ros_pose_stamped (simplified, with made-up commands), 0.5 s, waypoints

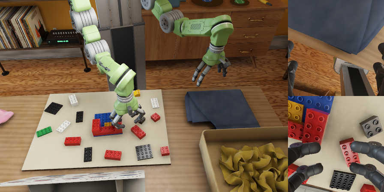R 540 -88 74, 0 0 -100, -19 98 0, 40, tips 18 -28 130, 18 28 131, -18 28 130, -18 -28 130. L 427 327 143, 0 0 -100, 20 -98 0, 126, tips 18 74 147, 18 -74 147, -18 -74 147, -18 74 147. Base. Camera 1138 -145 824, -69 15 -71, 24 97 -2
right_pose: {position: {x: 0.5398, y: -0.0876, z: 0.0745}, orientation: {x: 0.097, y: -0.995, z: 0.000, w: 0.001}}
right_gripper: {position: 0.0404}
right_thumb: {thumb_x: 0.0184, thumb_y: -0.0284, thumb_z: 0.1302}
right_index: {index_x: 0.0184, index_y: 0.0280, index_z: 0.1306}
right_middle: {middle_x: -0.0184, middle_y: 0.0285, middle_z: 0.1305}
right_ring: {ring_x: -0.0184, ring_y: -0.0284, ring_z: 0.1304}
left_pose: {position: {x: 0.4270, y: 0.3272, z: 0.1431}, orientation: {x: 0.995, y: 0.103, z: -0.001, w: 0.002}}
left_gripper: {position: 0.1261}
left_thumb: {thumb_x: 0.0184, thumb_y: 0.0740, thumb_z: 0.1466}
left_index: {index_x: 0.0184, index_y: -0.0741, index_z: 0.1465}
left_middle: {middle_x: -0.0184, middle_y: -0.0741, middle_z: 0.1465}
left_ring: {ring_x: -0.0184, ring_y: 0.0741, ring_z: 0.1465}
base: {forward: 0.0000, left: 0.0000, turn_left: 0.000}

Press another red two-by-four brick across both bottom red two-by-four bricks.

right_pose: {position: {x: 0.5618, y: -0.0499, z: 0.0603}, orientation: {x: 0.244, y: -0.970, z: 0.001, w: 0.000}}
right_gripper: {position: 0.0407}
right_thumb: {thumb_x: 0.0184, thumb_y: -0.0283, thumb_z: 0.1302}
right_index: {index_x: 0.0184, index_y: 0.0283, index_z: 0.1307}
right_middle: {middle_x: -0.0184, middle_y: 0.0288, middle_z: 0.1304}
right_ring: {ring_x: -0.0184, ring_y: -0.0282, ring_z: 0.1299}
left_pose: {position: {x: 0.4272, y: 0.3276, z: 0.1427}, orientation: {x: 0.995, y: 0.103, z: -0.001, w: 0.002}}
base: {forward: 0.0001, left: 0.0001, turn_left: 0.000}
